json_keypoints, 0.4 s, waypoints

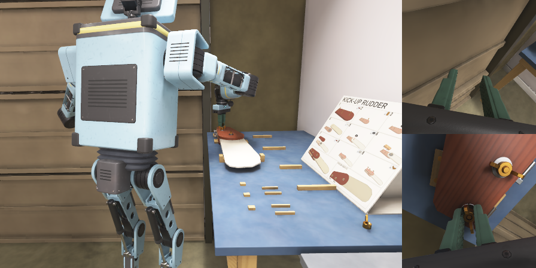R 539 -215 68, 1 1 -100, -92 40 0, 16. L 451 215 168, 75 -35 -57, -42 -91 0, 35. Base. Camera -860 -624 348, 91 35 -23, 36 -93 -2
{"right": {"points": [538.3, -216.1, 187.6, 555.5, -221.9, 67.6, 522.7, -207.7, 67.5]}, "left": {"points": [361.5, 257.0, 236.3, 439.4, 190.7, 167.9, 462.5, 240.3, 168.0]}, "base": [0.0, 0.0, 0.000]}

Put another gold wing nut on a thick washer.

{"right": {"points": [538.5, -216.5, 183.8, 570.2, -228.8, 63.9, 508.0, -202.0, 63.8]}, "left": {"points": [361.8, 256.8, 236.5, 439.6, 190.5, 168.0, 462.8, 240.1, 168.2]}}
